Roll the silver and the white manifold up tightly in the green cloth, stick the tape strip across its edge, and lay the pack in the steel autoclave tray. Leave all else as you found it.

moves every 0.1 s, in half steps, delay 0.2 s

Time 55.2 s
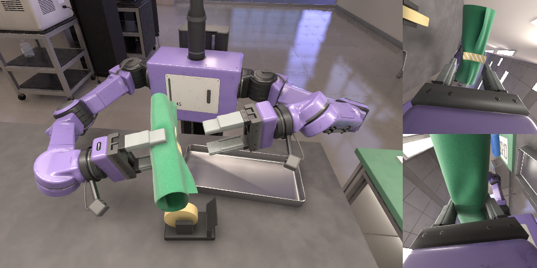C540 R487573329597483516514597520061e403604395 L505572332403518485486403480060e616597390

B500500510
R501498502 B500500512
B500500514
B500500516
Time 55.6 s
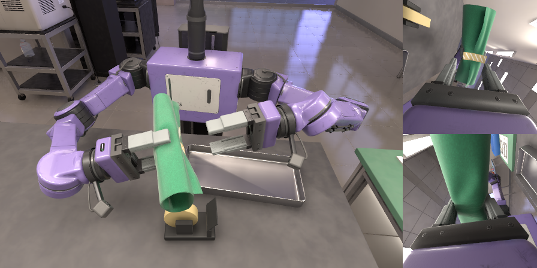C540 R491573329597483518513597520061e404604393 L508572332403518482486403480060e618597393

B500500517
B500500518
B500500518
B500500519
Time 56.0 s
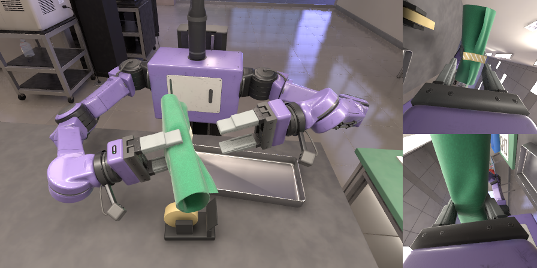C540 R496573328596483522513597521061e408604388 L513572333404518479487403479060e621597399

B500500518
B500500518
B500500517
B500500515
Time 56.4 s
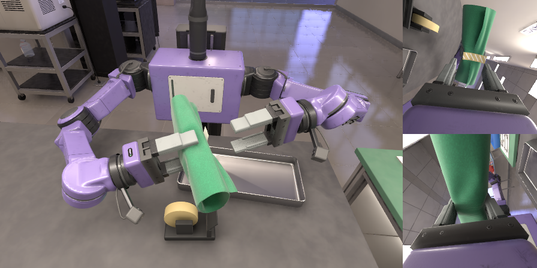C540 R504573328595483527511597522061e412604384 L521572334405518473488403478060e624597405

B500500513
B500500511
B500500510
B500500507
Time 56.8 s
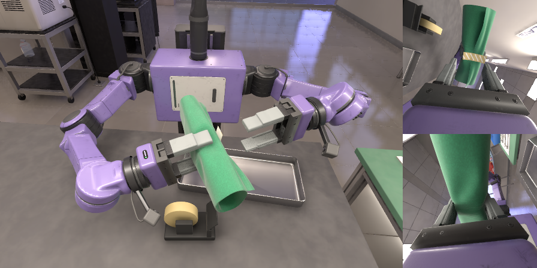C540 R509573328594483531511597522061e415604380 L525572334406518470489403478060e626597410

B500500504
hold
hold
hold
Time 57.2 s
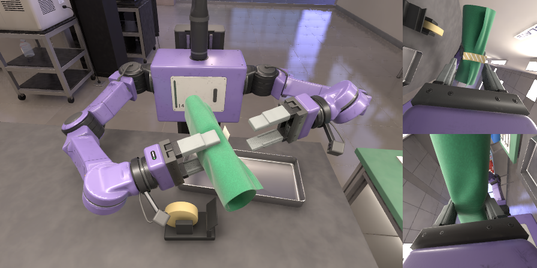C540 R511573329593483532510597522061e416604379 L528572335407518468489403478060e627597411

R505508506492500506500 L521500501
R511518515480500514500 L547500500
R523538527460500528500 L592500499
R534556539442500540500 L632498498
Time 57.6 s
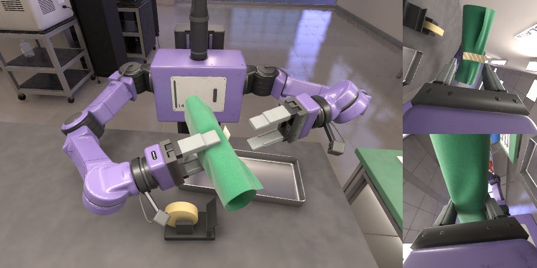C540 R512574329594487533507598518061e416604379 L531572335407518468489403478060e628598413

R541570549427496552500 L661498500
R543580555417490559500 L672498499
R541584556414484562500 L648498501
R541586554413476565500 L615498501
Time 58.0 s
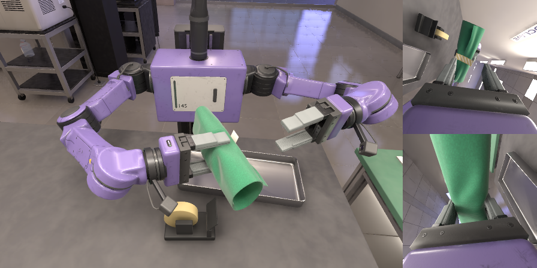C540 R517583335593518533486598487061e414597379 L550572334407518468489403478060e632597422

R538586553416470566500 L571498500
R535584552419464568500 L538500500
R533582553424456569500
R531580552429452571500
